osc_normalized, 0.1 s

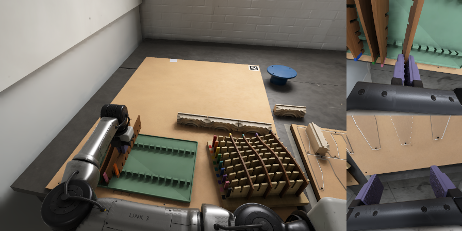R 379 -360 220, 0 0 -100, 0 -100 0, 94. L 346 662 149, 0 0 -100, 1 -100 0, 6. Camera -130 357 756, 75 16 -64, 20 -98 -1

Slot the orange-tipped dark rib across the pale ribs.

[0.000, 0.000, 0.000, 0.000, 0.000, 0.000, -1.00, 0.012, -0.031, 0.062, 0.000, 0.000, -0.070, 1.00]
